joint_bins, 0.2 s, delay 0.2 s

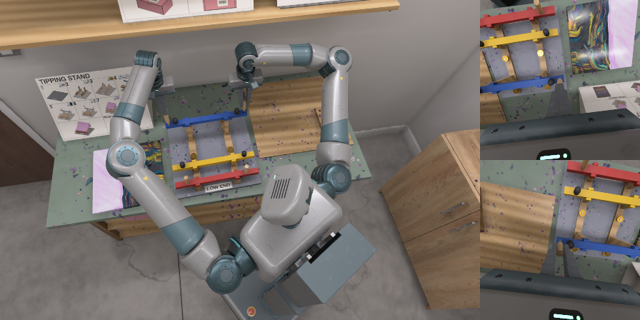R joints 115 46 -93 106 -69 99 -91, 550 -247 225, 0 0 -100, 46 89 0, 16. L joints 116 9 -103 60 116 -96 22, 702 45 252, 0 0 -100, 46 89 0, 0. Torso joints 606. Base. Camera -43 283 1228, 35 -30 -89, -63 -77 1

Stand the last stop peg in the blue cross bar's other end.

127 128 128 128 127 128 128 1 128 128 128 128 128 128 128 1 128 128 128 128
